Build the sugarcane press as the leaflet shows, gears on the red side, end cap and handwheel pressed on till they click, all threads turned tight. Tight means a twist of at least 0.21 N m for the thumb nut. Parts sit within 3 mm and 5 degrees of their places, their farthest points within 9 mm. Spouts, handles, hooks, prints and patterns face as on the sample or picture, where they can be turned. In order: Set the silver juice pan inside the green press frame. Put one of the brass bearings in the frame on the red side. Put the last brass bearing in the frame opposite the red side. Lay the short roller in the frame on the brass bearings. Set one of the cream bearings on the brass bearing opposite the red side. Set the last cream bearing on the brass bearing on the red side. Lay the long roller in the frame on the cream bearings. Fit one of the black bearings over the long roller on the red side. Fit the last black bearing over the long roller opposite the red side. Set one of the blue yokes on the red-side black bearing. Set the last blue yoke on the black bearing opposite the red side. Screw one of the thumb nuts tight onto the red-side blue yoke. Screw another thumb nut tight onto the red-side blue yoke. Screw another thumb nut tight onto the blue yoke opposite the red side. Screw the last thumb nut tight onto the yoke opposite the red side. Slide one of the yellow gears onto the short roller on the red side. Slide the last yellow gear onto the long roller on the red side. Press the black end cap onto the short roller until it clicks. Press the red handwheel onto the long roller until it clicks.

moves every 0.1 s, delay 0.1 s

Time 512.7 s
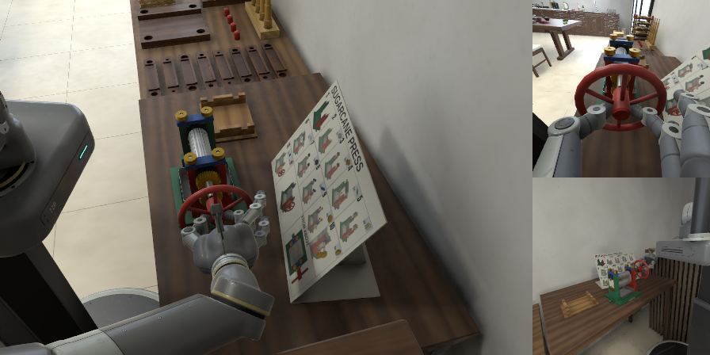C547 R476676384479541589597499524025t500475675i530595677m500523678r470595676e423595274

hold
R499500502505501501500
R497501504509502503500
R497501504507501502500
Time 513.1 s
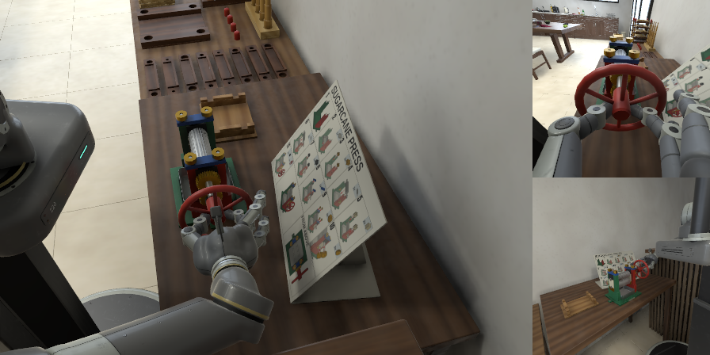C547 R476676385479536591597499523025t500475675i530595677m500523678r470595676e422597274

R499500504
R499499504
R499499504
R499499503
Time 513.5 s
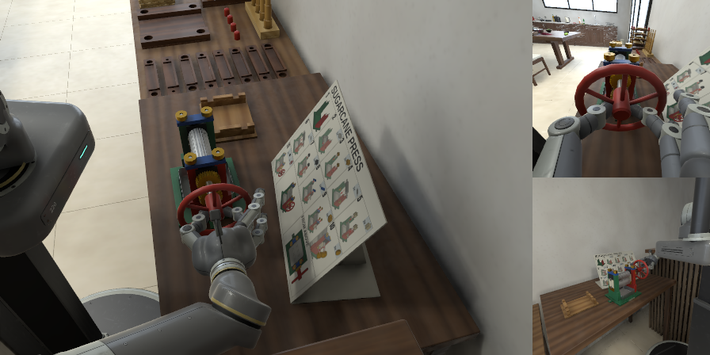C547 R475676386479532592597499522025t500475675i530595677m500523678r470595676e421602274

R499499503
R499499503
hold
hold
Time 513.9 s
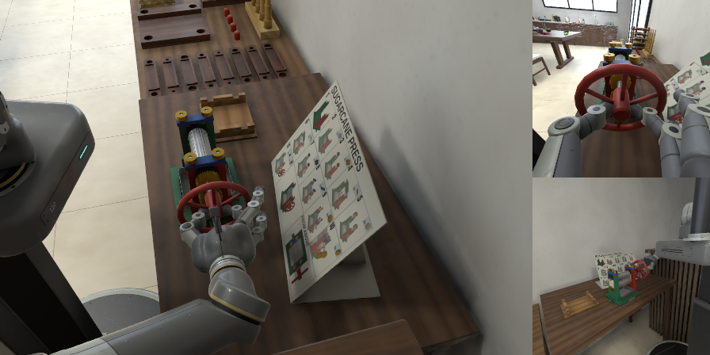C547 R475676388479532592597499522025t500475675i530595677m500523678r470595676e422602274

hold
R498500506
R497500513
R496499516
R496499515
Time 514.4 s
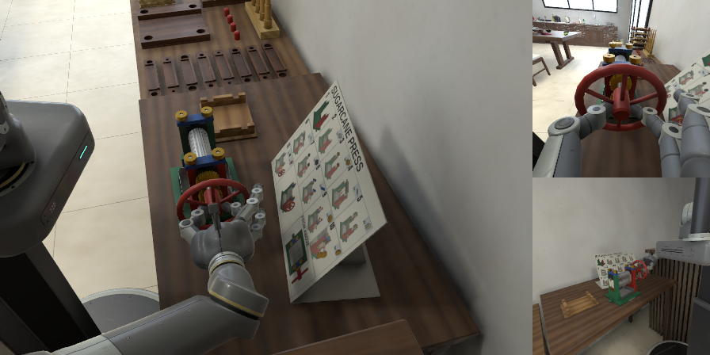C547 R474676390479532592597499523025t500475675i530595677m500523678r470595676e423602274

R496499511
R498499508
R498500506
R498500506
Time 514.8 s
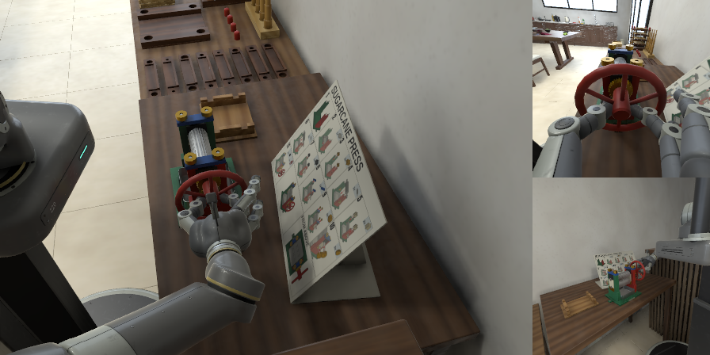C547 R473676396479532592597499522025t500475675i530595677m500523678r470595676e425603275

R498499507
R497499509
R496499511e501506501
R496499513
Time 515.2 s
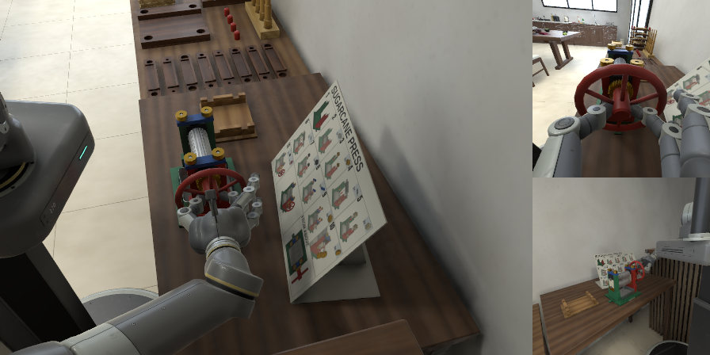C547 R473676397479533592598499522024t500476675i530595677m500523677r470595676e425603275

R496499514
R496499515
R496499516
hold
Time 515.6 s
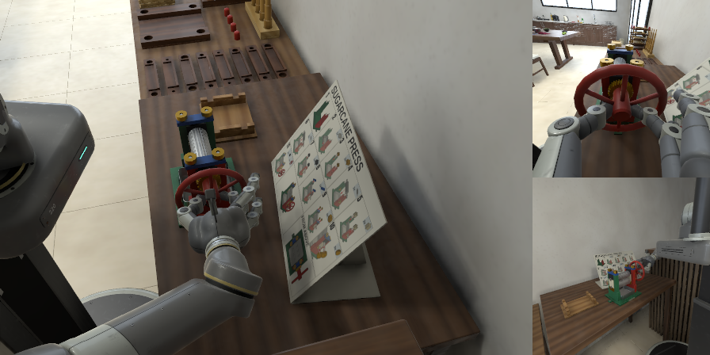C547 R473676397480533592598499522024t500476674i530595677m500523677r470595676e425604275

R495499515
hold
R495499514
R497499508
R499499501
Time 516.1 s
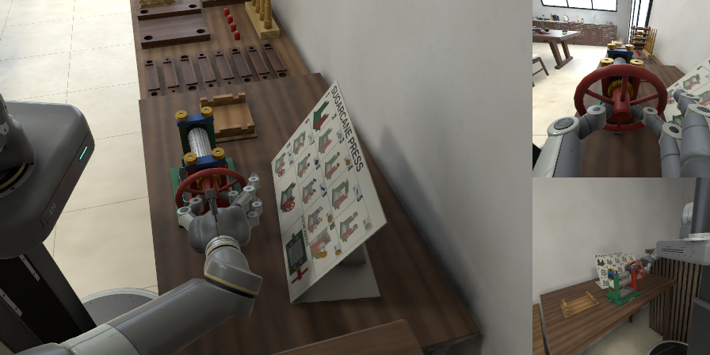C547 R473676397479533592598499522024t500476674i530595677m500523677r470595676e425604275

R500499497
R501499496
R501499495
hold
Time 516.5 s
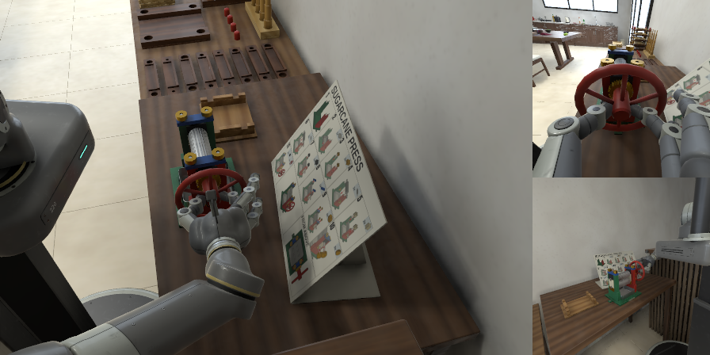C547 R473676397479532592597499523025t500475675i530595677m500523677r470595676e425604275

R501499496500501500500
hold
R501500498t500521492m500467486
Rt500507498m500488497
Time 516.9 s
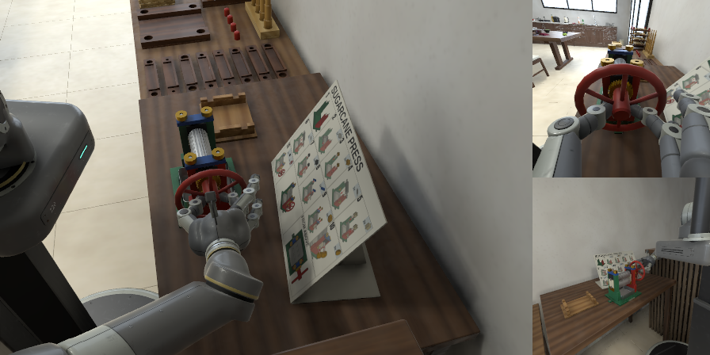C547 R473676396479532592598499522025t500475675i530595677m500523677r470595676e424604275

R501500499500500500500t500499500m500501500
Rt500498500m500502500
Rt500497500m500503500
R501499496t500497500m500503500
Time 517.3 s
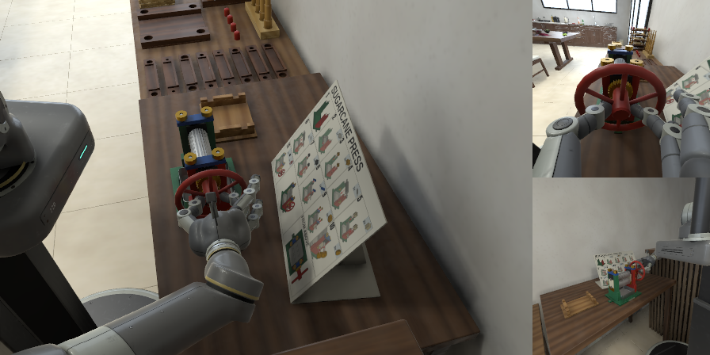C547 R473676396479532593598499522030t500472675i530595677m500525678r470595676e424604275

R502498491t500487500i500515492m500512500r500514493
R504494487t500480500i500522487m500519500r500520489
R505487484t500483500i500522486r500522486
R506472486i500514490r500515489
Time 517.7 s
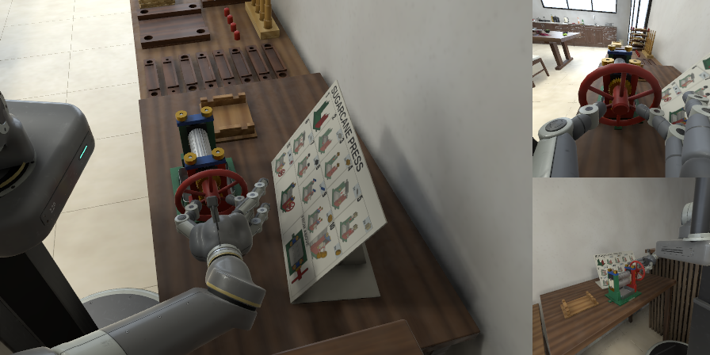C547 R474674392480532593598499522056t500459676i530610668m500539678r470610669e423602274

R505458490i500510492r500511491
R503450497e489472497
R501447503i500504496r500504497
R498447506i500502498r500502498
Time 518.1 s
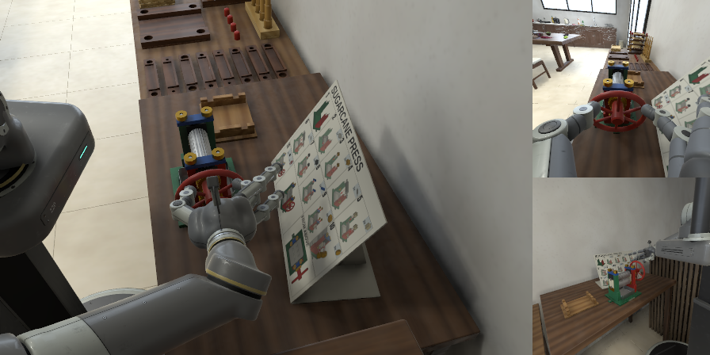C547 R476655388480532592598499522069t500452676i530623659m500545678r470623658e418591273

R496449509r500501499
R494461514i500501499
R493473516
R495482512
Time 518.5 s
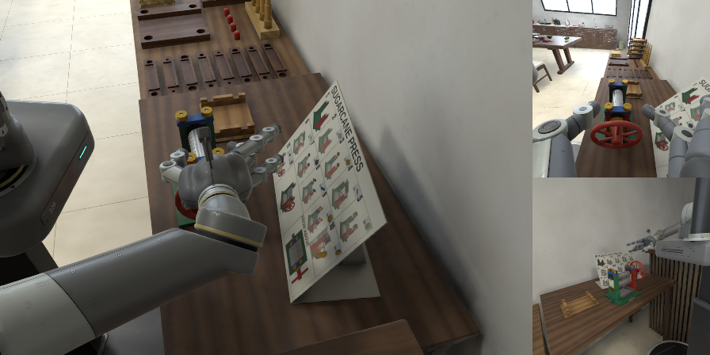C547 R474636393479533592598499522069t500452676i530624657m500545678r470624657e415578273

R497487506
R499492502
R500496501
hold
